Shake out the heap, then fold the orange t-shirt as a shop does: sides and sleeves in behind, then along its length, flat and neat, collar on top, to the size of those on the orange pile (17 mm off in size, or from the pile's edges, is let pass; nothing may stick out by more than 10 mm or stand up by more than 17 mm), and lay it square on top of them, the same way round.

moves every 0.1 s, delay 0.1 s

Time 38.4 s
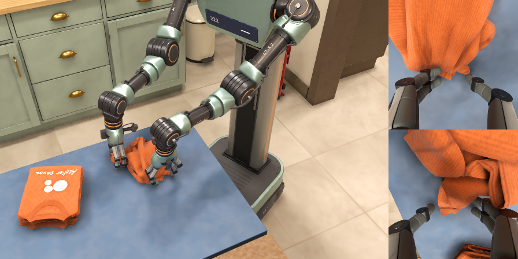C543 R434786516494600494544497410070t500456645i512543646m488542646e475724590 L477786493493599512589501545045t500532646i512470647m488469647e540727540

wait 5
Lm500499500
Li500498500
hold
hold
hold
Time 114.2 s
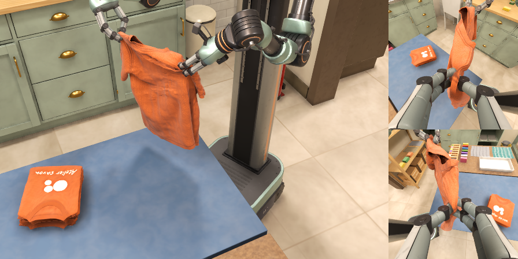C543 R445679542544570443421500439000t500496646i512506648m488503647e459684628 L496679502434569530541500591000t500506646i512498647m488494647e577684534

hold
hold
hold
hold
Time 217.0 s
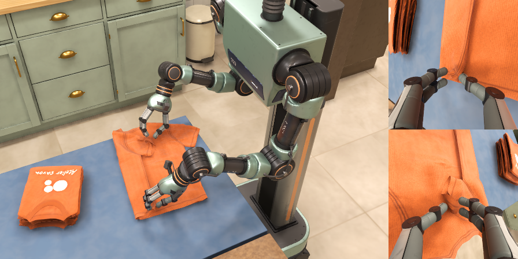C543 R464778540471578444413454481021t500480645i512518646m488518647e550762600 L473779460444583502579552534020t500519645i512482647m488482646e571764491

R506487506 L510486502501500499500
R506487506499499499500 L509486502
R505487504499499498500 L508485502500500499500
R504486504499499498500 L508485502
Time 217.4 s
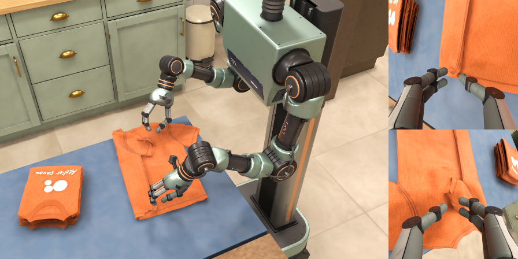C543 R467773542473577442412455481020t500480645i512518646m488518647e547763606 L477774461445584503579551534020t500519645i512482647m488482646e571764489

R503485503 L506484501501500499500
R502486502499499499500 L505485501501501499500
R502488501 L504487500
R502492501499500499500 L503490500500500499500
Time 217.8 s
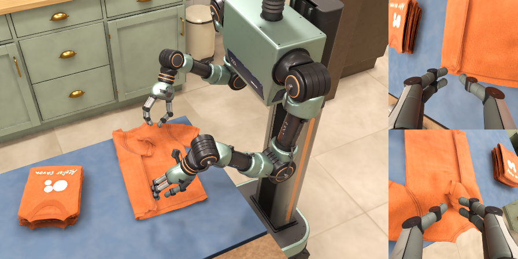C543 R467768543475577441412457481020t500480645i512518646m488518647e542763609 L479768461447585504580549534020t500519645i512482647m488482646e569764487

R501495501
hold
hold
R501499500
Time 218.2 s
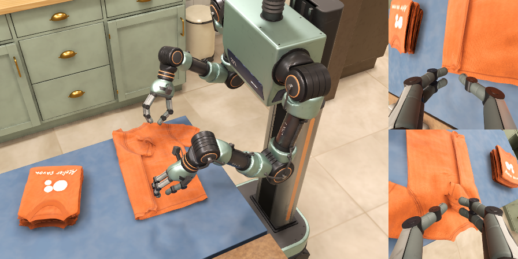C543 R468766543476577441411457481020t500480645i512518646m488518647e541763610 L480766461447585503580548534020t500519645i512482647m488482646e568763487

L501499500
R501496500 L501496500
R501492500e499493500 L501492500e500493499
R501487500e500486501 L501487500e501487500
R501483500e501481501 L501483501e501481500
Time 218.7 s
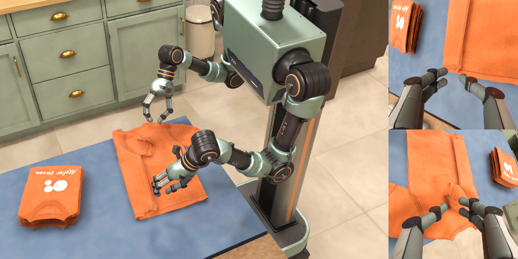C543 R468763543476577440411457481020t500480645i512518646m488518647e541761610 L480763461447585503580548534020t500519645i512482647m488482646e568761486

R501479500e499480500 L501478501e500479500
R501475500e497479500 L501474500e498478499
R501472500e495479499 L500472500e496478498
R501474500e497479500 L500475500e498478499
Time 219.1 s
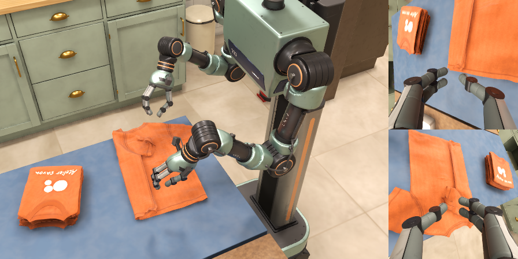C543 R468753543476576440411457481020t500480645i512518646m488518647e540752610 L480753461447585503581548534020t500519645i512482647m488482646e567752486

R501478501e499478500 L501477501e500478500
R501478501e500478501 L501478501e501478500
R501478501e499478500 L501477501e500478500
R501477500e499478500 L501477500e499478499
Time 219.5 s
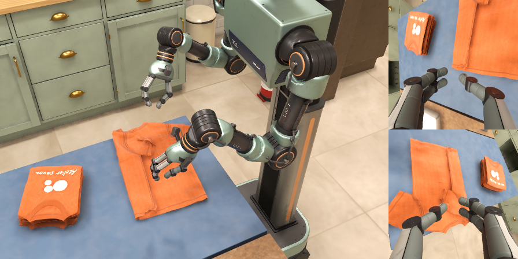C543 R468744543476577441411457481020t500480645i512518646m488518647e540743610 L480744461447585504581548534020t500519645i512482647m488482646e567743486

R501478500e500478500 L501478500e500478499
R501477500e499478500 L501477500e500478499
R501478500e500478500 L501478500e500478500
R501478500e500478500 L501478500e500478500
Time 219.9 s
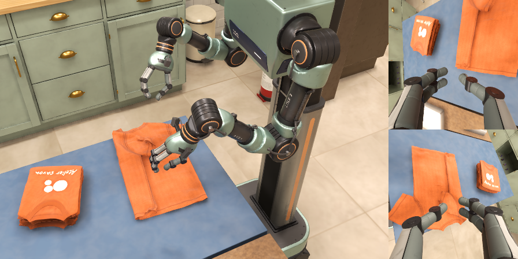C543 R468735543476577440411457481020t500480645i512518646m488518647e540734610 L480735461447585503580548534020t500519645i512482647m488482646e567734486

R501479500e501478500 L501479501e501478500
R501478500e500478501 L501478501e500478500
R501477500e499478501 L501477501e500478500
R501477501e499478501 L501477500e500478499
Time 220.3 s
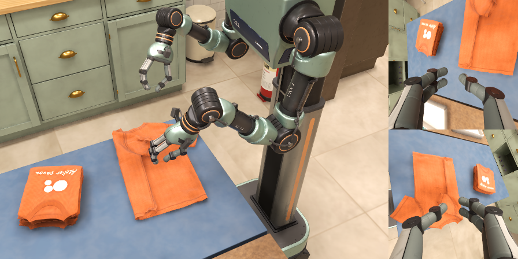C543 R468726543476577440411457481020t500480645i512518646m488518647e540725610 L480726461447585503581548534020t500519645i512482647m488482646e567725486

R501478501e500478500 L501477500e500478499
R501477500e499478500 L501477500e499478499
R501478500e500478500 L501478500e500478500
R501478500e500478500 L501478501e500478500
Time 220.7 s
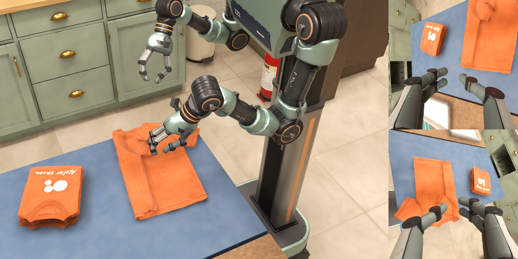C543 R468717543476577440411457481020t500480645i512518646m488518647e540716610 L480717461447585503581548534020t500519645i512482647m488482646e567716486

R501477500e500477500 L501477501e500477500
R501477500e500477500 L501477501e500477500
R501480501e501478501 L501480500e501478500
R502484501e504478502 L501483500e503479501
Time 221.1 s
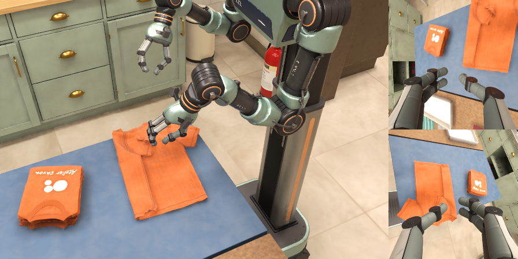C543 R467708543476577440411457481020t500480645i512518646m488518647e540707610 L480708461447585503580548534020t500519645i512482647m488482646e568706486

R502488500e503484501 L501488500e503485501
R501494500e501493500 L501494501e501493500
hold
hold
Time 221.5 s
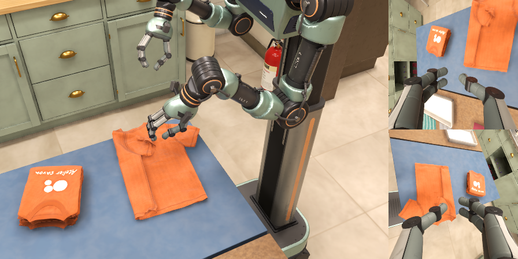C543 R468706543476577441411458481020t500480645i512518646m488518647e542702610 L480705461447585503581548534020t500519645i512482647m488482646e568702487

hold
hold
hold
B497506495
B490518484
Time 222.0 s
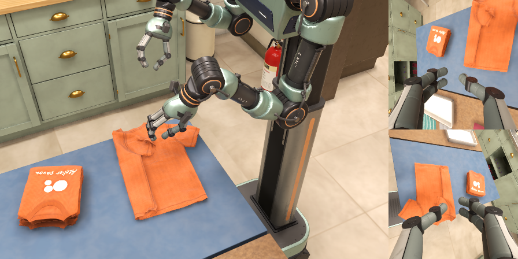C543 R468706543476577441411457481020t500480645i512518646m488518647e542702610 L480705461447585504581548534020t500519645i512482647m488482646e569703486

B483531471
B481537467
B482534470
B489521482
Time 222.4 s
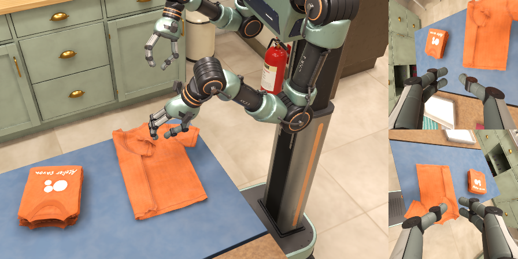C543 R478705543471576442410457488020t500480645i512518646m488518647e559702603 L484705461448585507583549528020t500519645i512482647m488482646e575703477

hold
hold
hold
hold
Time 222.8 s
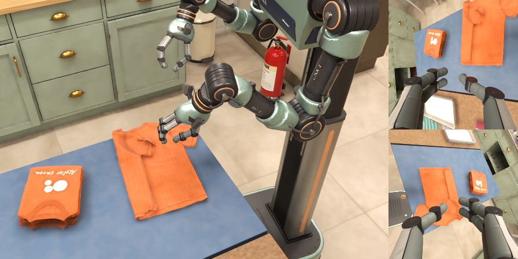C543 R481706542470577443410457490020t500480645i512518646m488518647e560702603 L485705460448585509583548526020t500519645i512482647m488482646e575702477

hold
hold
L506499496
hold
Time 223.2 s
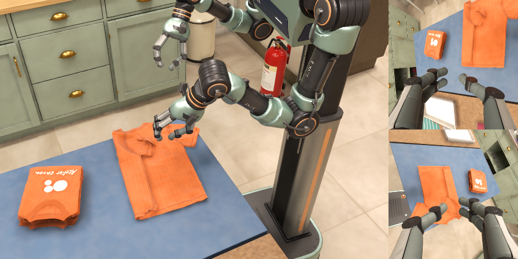C543 R481705542470577443410457490020t500480645i512518646m488518647e561702602 L485705460448585509583549526020t500519645i512482647m488482646e576703476

hold
hold
R501507504501499500500t500495500i500506500m500506500 L503506503501500499500t500506500i500495500m500495500
R505514505503498499500 L509515504501500497500i500494500m500494500
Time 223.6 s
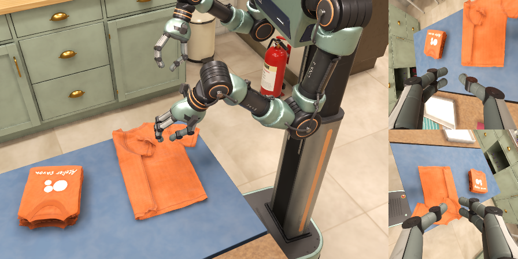C543 R480706543470577443410458490021t500480645i512518646m488518647e561702603 L484705460448585509584548526021t500519645i512482647m488482646e576703476

R507524507506497498500 L513525506502500495500i500495500
R507531509507497498500t500498500 L514531508503500494500
R507534510507497498500 L514534509503499494500
R508536510508496498500 L514536509503499493500
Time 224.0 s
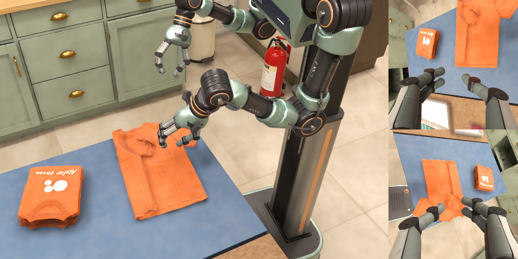C543 R483717546474582448410461483031t500475646i512524646m488524647e565701604 L489717463454588512587541528032t500525645i512476647m488476646e582703481

R508535510508496498500 L514535509503500493500
R509536509508496498500 L515536508504500493500
R510536509508496498500 L515536508504500494500
R510535509507496498500 L515535508503500494500
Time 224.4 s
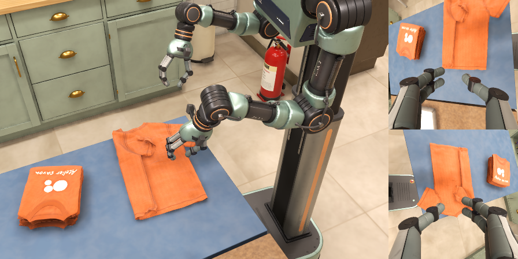C543 R486732550480588456410466474032t500475646i512524646m488524647e570700602 L495732466463592516590531530032t500525645i512476647m488476646e588704483

R511536509507498496500 L515536509502500493500
R511535508506500495500 L514535509501499493500
R513535506505500494500 L513535508500499494500
R515535505505500494500 L514535508500500494500
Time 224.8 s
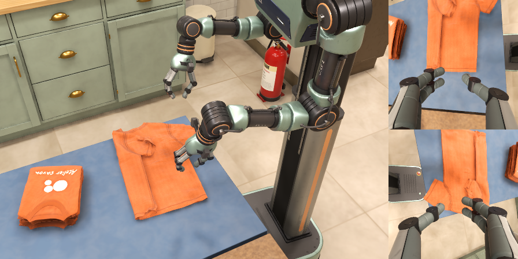C543 R490747554486592464409474469032t500475646i512524646m488524647e573700600 L501747470472594518592521532032t500525645i512476647m488476646e591703487

R517534504505501494500 L515534508501500494500
R518534502505501494500 L514534507501500494500
R519534501505500494500 L514534507500499494500
R519533500505500494500 L513533507500499494500
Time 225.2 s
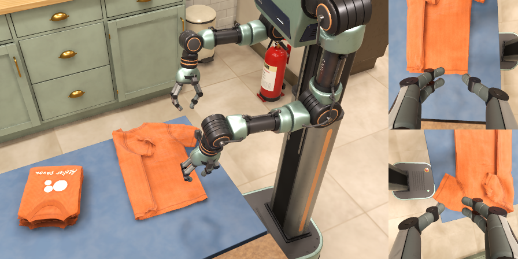C543 R497762555494595471407485468032t500475646i512524646m488524647e576699596 L506762473480596519594513532032t500525645i512476647m488476646e593703489

R516527501504501495500 L511527506500500496500
R511519500503501496500 L508519504500500497500
R507510501502500498500 L505510502
hold
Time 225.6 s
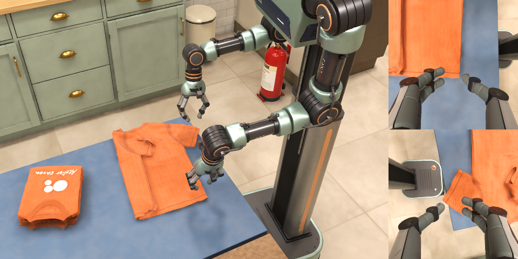C543 R503773555501597476406493468032t500475646i512524646m488524647e576699593 L511773475486597519594507532032t500525645i512476647m488476646e593703490

hold
hold
R501502498500500501500 L501502501499500500500
R501505497500500502500 L501506502499500499500
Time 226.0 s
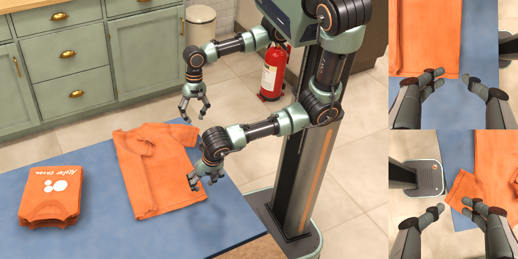C543 R503773555501597476406493468032t500475646i512524646m488524647e577699593 L510773475486597518594507532032t500525645i512476647m488476646e593703490

R502510496501500503500 L501510503498500499500
R503513495501501504500 L500512503496500499500
R503515495501501504500 L500514503496500499500
R503514497501500504500 L500515502497500499500
